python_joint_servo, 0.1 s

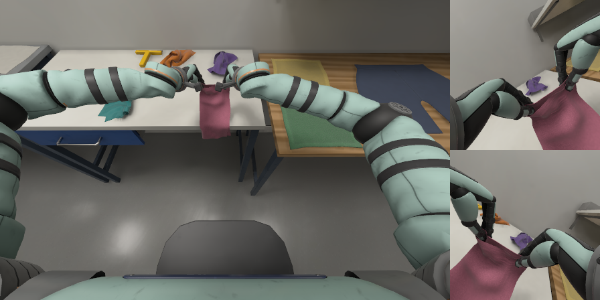R joints 78 39 -62 96 45 -72 106, 634 -1 950, 32 34 -88, 94 0 34, 0, tips 11 33 106, 17 42 105, 4 42 107. L joints 88 57 -80 103 44 -55 113, 635 86 948, 32 -34 -89, -94 0 -34, 0, tips 14 -35 105, 20 -43 106, 3 -39 106. Torso joints 201. Base. Head 0 50. Camera 161 0 1304, 49 0 -87, 0 -100 0
right.servo_j([1.356, 0.674, -1.076, 1.684, 0.777, -1.252, 1.845])
right.gripper.move(0.000)
right.move_thumb(0.011, 0.033, 0.106)
right.move_index(0.017, 0.042, 0.105)
right.move_middle(0.004, 0.042, 0.107)
left.servo_j([1.531, 0.991, -1.402, 1.797, 0.765, -0.953, 1.966])
left.gripper.move(0.000)
left.move_thumb(0.014, -0.035, 0.105)
left.move_index(0.020, -0.043, 0.106)
left.move_middle(0.003, -0.039, 0.106)
torso.move(0.201)
base.move(0.000, 0.000, 0.000)
head.move(-0.001, 0.873)

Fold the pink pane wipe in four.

right.servo_j([1.343, 0.657, -1.084, 1.631, 0.742, -1.198, 1.821])
right.move_thumb(0.014, 0.056, 0.097)
right.move_index(0.016, 0.027, 0.099)
right.move_middle(0.004, 0.034, 0.102)
left.servo_j([1.510, 0.964, -1.401, 1.744, 0.732, -0.918, 1.952])
left.move_thumb(0.015, -0.054, 0.097)
left.move_index(0.016, -0.030, 0.100)
left.move_middle(0.004, -0.032, 0.102)
